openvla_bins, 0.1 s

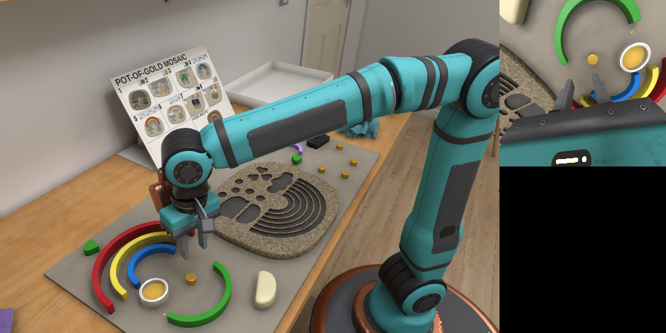R -117 169 756, -3 82 57, -75 36 -56, 35. Camera 645, 2 -82 -57

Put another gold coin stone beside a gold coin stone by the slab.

126 135 126 128 128 128 80
